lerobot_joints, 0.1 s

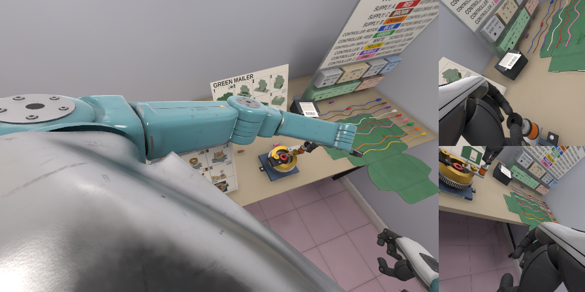R joints 8 85 -43 131 24 -41 60, 339 -330 162, 0 0 -100, 98 20 0, 16, tips 16 25 107, 17 69 107, 6 43 74. L joints 68 -12 -87 43 29 -74 88, 574 -37 150, 0 0 -100, -92 -38 0, 9, tips 17 -30 107, 17 -65 109, 7 -43 74. Torso joints 431. Base. Head 39 58. Camera 86 42 672, 41 33 -85, 63 -78 0
{"right_j1.pos": 7.8, "right_j2.pos": 84.6, "right_j3.pos": -43.5, "right_j4.pos": 130.9, "right_j5.pos": 23.6, "right_j6.pos": -41.3, "right_j7.pos": 60.2, "right_grip.pos": 17, "right_thumb_x.pos": 16.4, "right_thumb_y.pos": 25.3, "right_thumb_z.pos": 106.5, "right_index_x.pos": 17.1, "right_index_y.pos": 69.2, "right_index_z.pos": 107.4, "right_middle_x.pos": 6.3, "right_middle_y.pos": 43.4, "right_middle_z.pos": 74.1, "left_j1.pos": 68.3, "left_j2.pos": -12.2, "left_j3.pos": -86.8, "left_j4.pos": 42.7, "left_j5.pos": 29.4, "left_j6.pos": -74.2, "left_j7.pos": 88.4, "left_grip.pos": 10, "left_thumb_x.pos": 17.0, "left_thumb_y.pos": -29.7, "left_thumb_z.pos": 106.9, "left_index_x.pos": 17.4, "left_index_y.pos": -64.8, "left_index_z.pos": 108.6, "left_middle_x.pos": 6.5, "left_middle_y.pos": -43.2, "left_middle_z.pos": 74.0, "t1.pos": 430.5, "forward.pos": 0.0, "left.pos": 0.0, "turn_left.pos": 0.0, "pan.pos": 39.0, "tilt.pos": 58.3}

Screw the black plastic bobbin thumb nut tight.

{"right_j1.pos": 7.7, "right_j2.pos": 84.4, "right_j3.pos": -43.5, "right_j4.pos": 130.8, "right_j5.pos": 23.5, "right_j6.pos": -41.3, "right_j7.pos": 60.1, "right_grip.pos": 16, "right_thumb_x.pos": 16.4, "right_thumb_y.pos": 25.3, "right_thumb_z.pos": 106.6, "right_index_x.pos": 17.7, "right_index_y.pos": 68.6, "right_index_z.pos": 107.4, "right_middle_x.pos": 6.3, "right_middle_y.pos": 43.3, "right_middle_z.pos": 73.8, "left_j1.pos": 69.4, "left_j2.pos": -6.5, "left_j3.pos": -90.1, "left_j4.pos": 50.8, "left_j5.pos": 32.2, "left_j6.pos": -68.5, "left_j7.pos": 82.0, "left_grip.pos": 8, "left_thumb_x.pos": 18.0, "left_thumb_y.pos": -31.7, "left_thumb_z.pos": 104.9, "left_index_x.pos": 18.4, "left_index_y.pos": -60.8, "left_index_z.pos": 105.6, "left_middle_x.pos": 6.5, "left_middle_y.pos": -43.2, "left_middle_z.pos": 72.9, "t1.pos": 431.4, "forward.pos": 0.0, "left.pos": 0.1, "turn_left.pos": 0.0, "pan.pos": 39.0, "tilt.pos": 58.2}
